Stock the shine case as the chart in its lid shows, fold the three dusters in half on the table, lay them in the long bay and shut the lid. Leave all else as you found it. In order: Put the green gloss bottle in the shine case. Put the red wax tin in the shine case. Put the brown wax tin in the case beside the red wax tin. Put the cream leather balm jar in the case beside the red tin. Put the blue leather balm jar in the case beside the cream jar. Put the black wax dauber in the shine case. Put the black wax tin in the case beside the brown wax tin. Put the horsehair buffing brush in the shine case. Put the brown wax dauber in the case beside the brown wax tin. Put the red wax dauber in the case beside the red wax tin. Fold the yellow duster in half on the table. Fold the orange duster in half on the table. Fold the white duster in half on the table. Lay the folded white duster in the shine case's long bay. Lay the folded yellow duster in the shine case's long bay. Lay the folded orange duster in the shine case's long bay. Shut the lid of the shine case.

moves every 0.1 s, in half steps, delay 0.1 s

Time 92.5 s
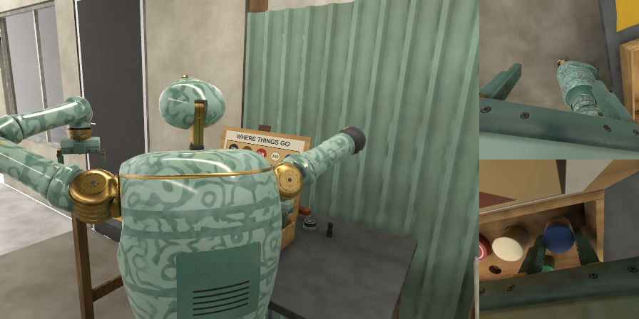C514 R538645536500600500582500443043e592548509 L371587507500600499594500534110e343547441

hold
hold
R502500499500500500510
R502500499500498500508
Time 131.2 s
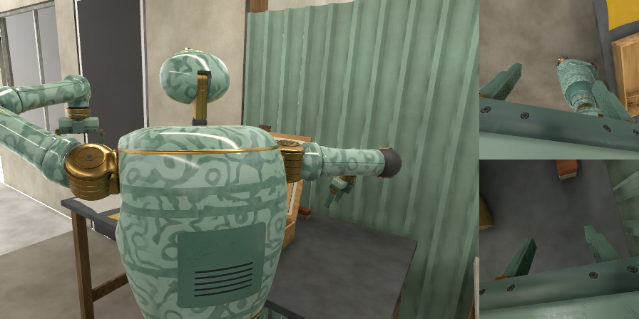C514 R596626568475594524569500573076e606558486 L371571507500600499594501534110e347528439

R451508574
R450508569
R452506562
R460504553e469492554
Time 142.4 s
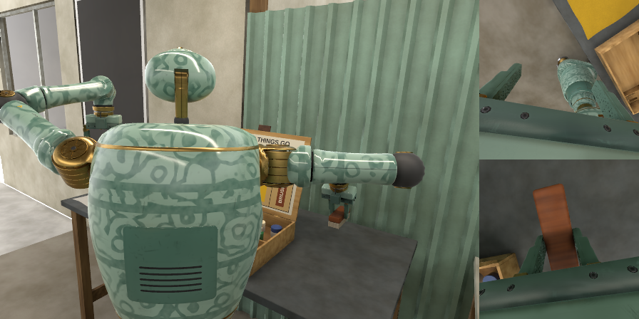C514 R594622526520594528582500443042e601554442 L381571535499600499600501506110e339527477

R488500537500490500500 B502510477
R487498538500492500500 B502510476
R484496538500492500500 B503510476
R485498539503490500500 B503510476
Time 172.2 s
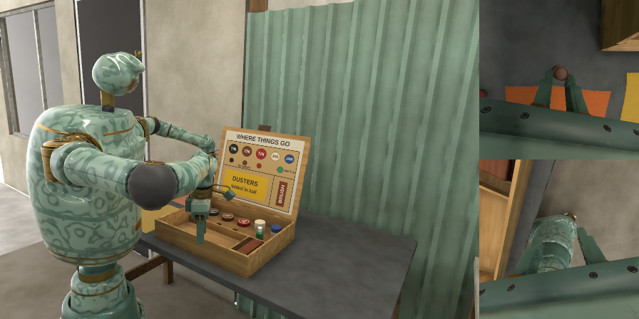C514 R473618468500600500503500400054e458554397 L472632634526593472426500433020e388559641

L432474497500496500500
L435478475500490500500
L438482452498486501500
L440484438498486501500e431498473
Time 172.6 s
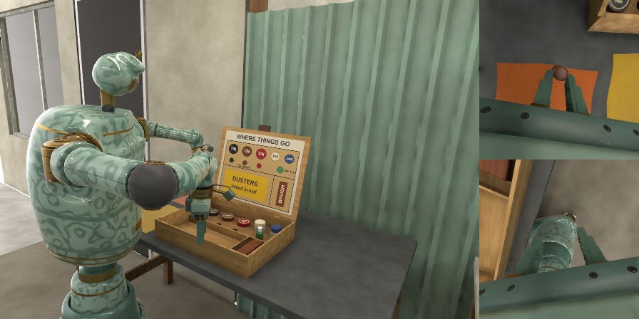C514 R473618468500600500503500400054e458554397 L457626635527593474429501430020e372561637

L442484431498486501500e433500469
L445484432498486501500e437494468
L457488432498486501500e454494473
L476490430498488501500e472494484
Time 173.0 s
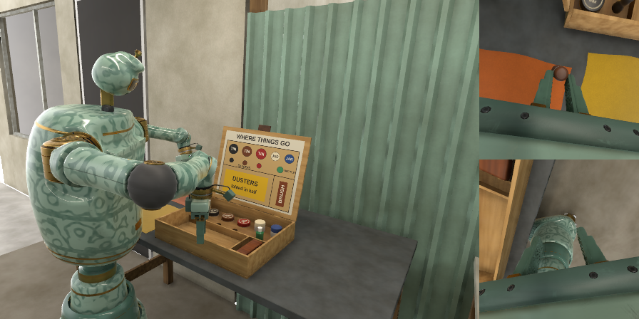C514 R473618468500600500503500400054e458554397 L443622620530593478438501422020e354560629

L503492429
L526494429498498501500
L545498430
L555498430e585500541
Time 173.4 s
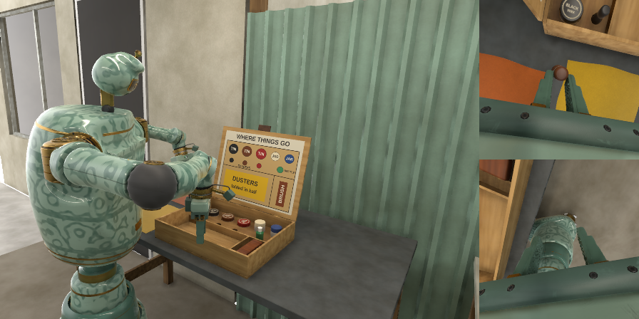C514 R473618468500600500503500400054e458554397 L446621604530593479441500419020e362558633

L557498430e595508538
L559498432
L559498432
L556500429
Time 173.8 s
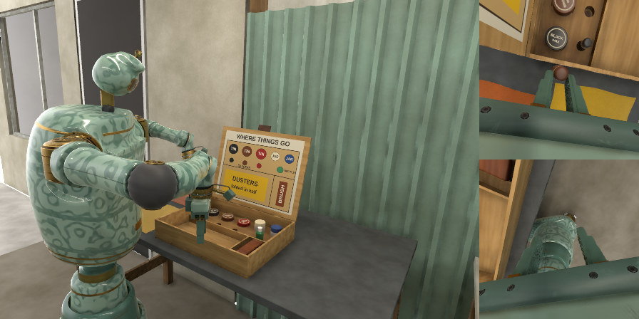C514 R473618468500600500503500400054e458554397 L458621590530593478441500419020e384558640

L555502427
L552504427
L550504424
L548506425
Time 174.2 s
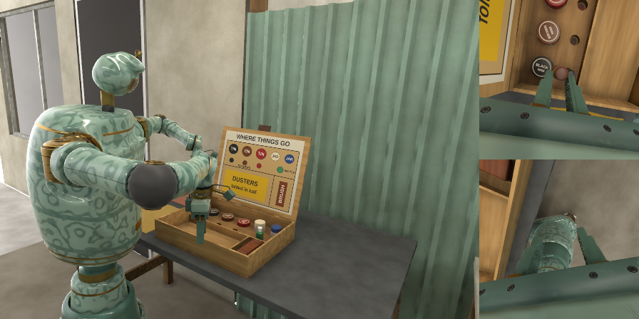C514 R473618468500600500503500400054e458554397 L470622574530593478441500419020e411557640

L541512435
L534520449
L523530467
L512538483e533508484
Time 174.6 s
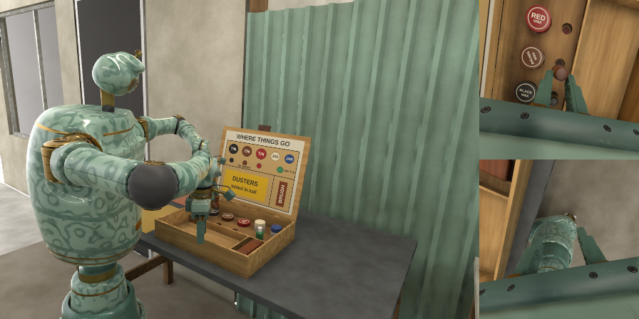C514 R473618468500600500503500400054e458554397 L477625562530593478441500419020e426557635

L506538495
L502530499
L500516500
hold
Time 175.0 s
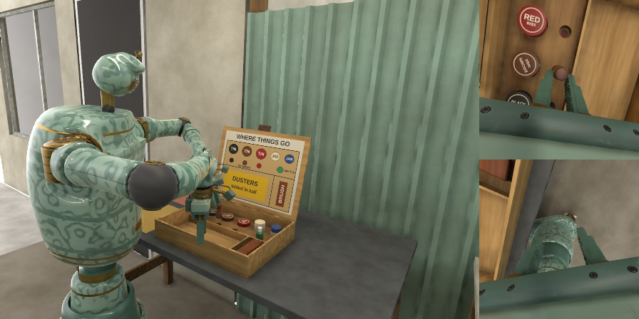C514 R473618468500600500503500400054e458554397 L479633559530593478441499419020e431559633

hold
L500508500
L499520498
L497524500
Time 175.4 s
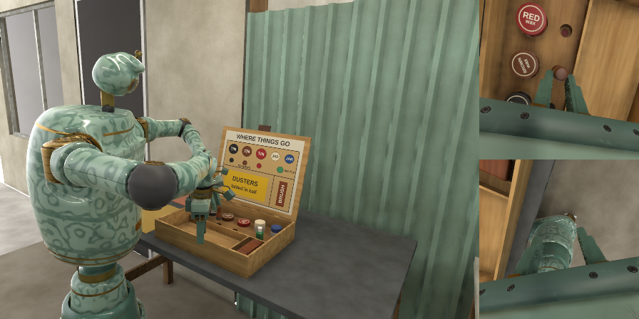C514 R473618468500600500503500400054e458554397 L479635559530593478441500419020e431560633

L497522500
hold
hold
L500500500
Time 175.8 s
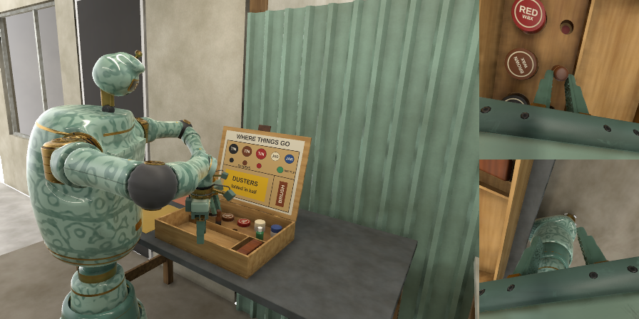C514 R473618468500600500503500400054e458554397 L479638559530593478441500419020e432562632

hold
hold
L500504500
L500508500
L499508498
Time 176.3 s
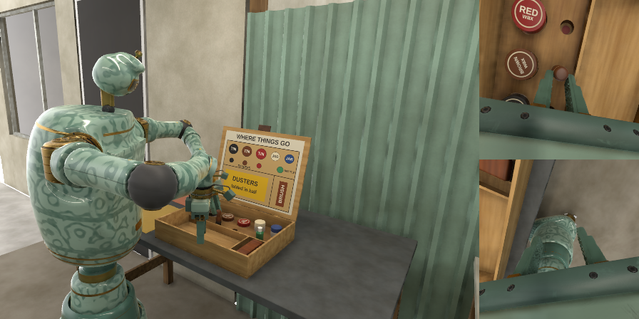C514 R473618468500600500503500400054e458554397 L479639559530593478441500419020e432562632

L497506500
L498506501
L500508500
L500508500
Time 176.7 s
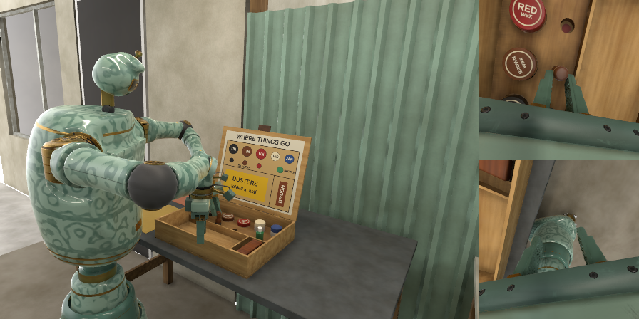C514 R473618468500600500503500400054e458554397 L479641559530593478441500419020e433563632

L500506500
L498506501
L498506501
L500506500
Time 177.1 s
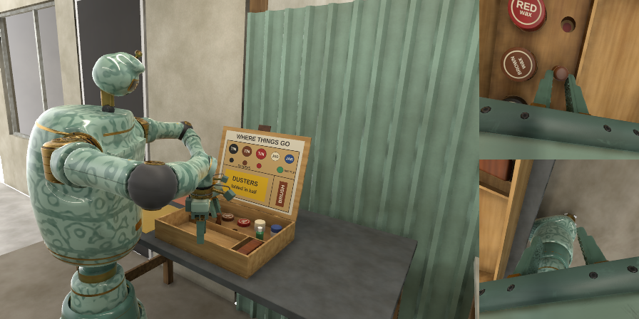C514 R473618468500600500503500400054e458554397 L479642559530593478441500419020e433563632

L500506500502500499500
L500500500500500500500
hold
hold
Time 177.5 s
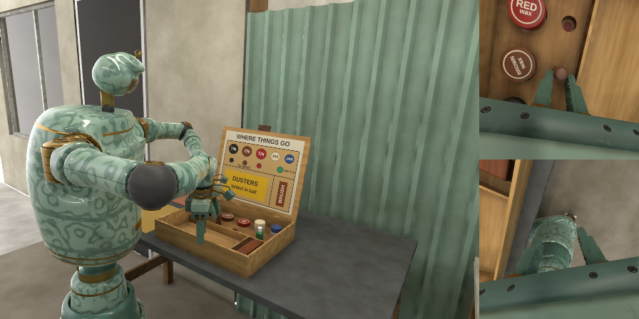C514 R473618468500600500503500400054e458554397 L479643559530593478441500419020e433564632

hold
hold
hold
L499498498502500499510
hold
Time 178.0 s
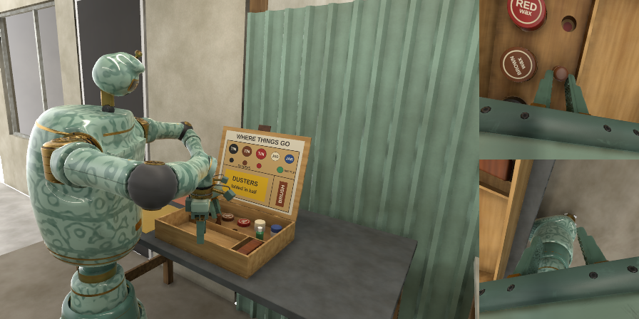C514 R473618468500600500503500400054e458554397 L479643559530593478441500419030e433564631

hold
L498500501
hold
hold
L498488501
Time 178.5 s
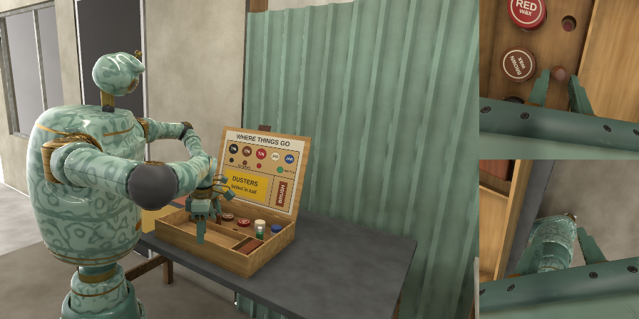C514 R473618468500600500503500400054e458554397 L479643559530593478441500419030e433564632

L498474501
L497460502
L495452504500500500503
L492448509
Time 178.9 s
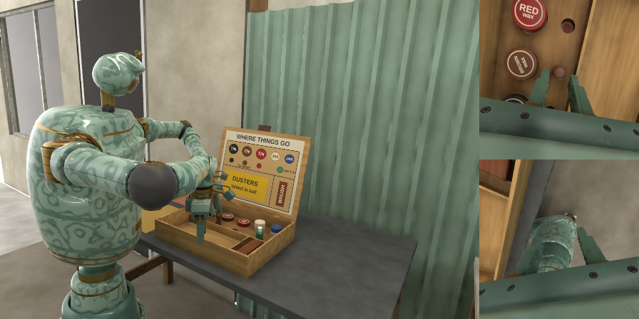C514 R473618468500600500503500400054e458554397 L479638559531593478441500419030e432562633

L486448518500498503500
L477456536501492504500
L468468553502486506500
L459480567502484506500
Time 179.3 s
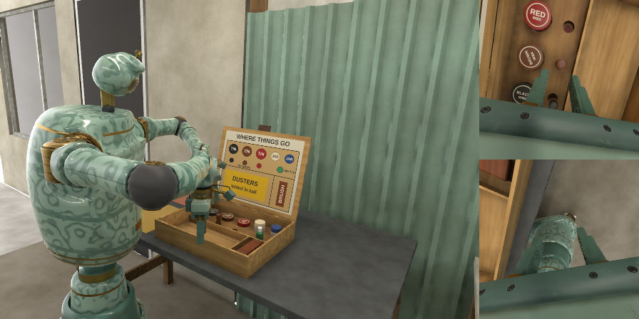C514 R473618468500600500503500400054e458554397 L475627565530593480444499417033e420557638

L455488575505484506500
L453492577505482506500
L453492577503482508500
L454492578503482508500
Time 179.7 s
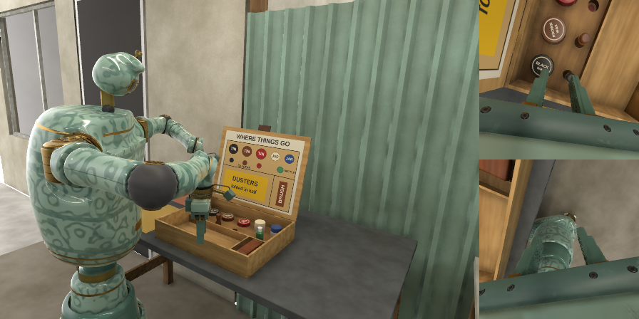C514 R473618468500600500503500400054e458554397 L467624579528595485454500411033e405557641

L453494579503482508503e402504497
L452496578502478506500e403508489
L453498577502474506506e409506484
L452500578502472506500e416500479
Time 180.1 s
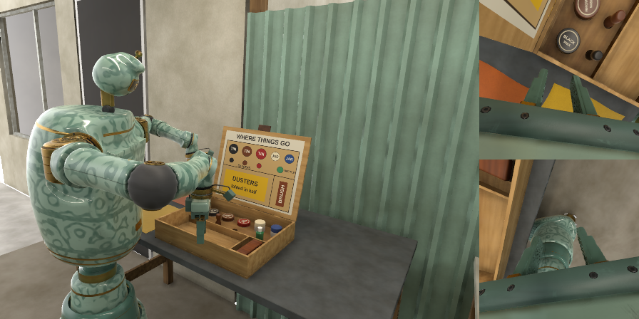C514 R473618468500600500503500400054e458554397 L456622598525596491469499405040e378558639

L452502578502470506504e420502476
L456502577502470506500e433500476
L463502577502470506500e448500479
L477502576501472504500
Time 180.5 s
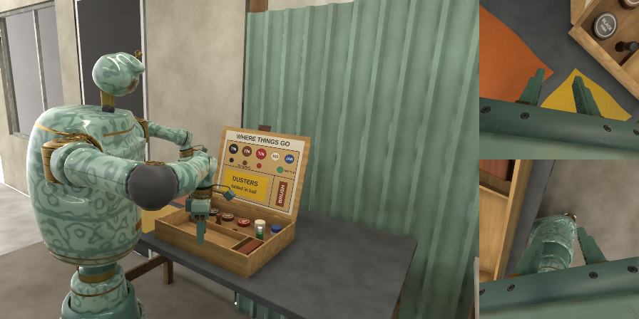C514 R473618468500600500503500400054e458554397 L447623612523597496488499401044e366558635

L495504572500474503500
L515508569501478502500
L534510567503482500503e534508514
L549510566502482499500
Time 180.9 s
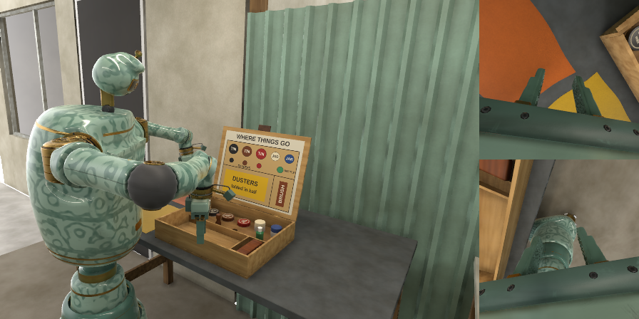C514 R473618468500600500503500400054e458554397 L447624630521598501508499400045e365558635

L556510566502482499500
L559510566502482499500
L559510566502484499500
L560510565500484497500
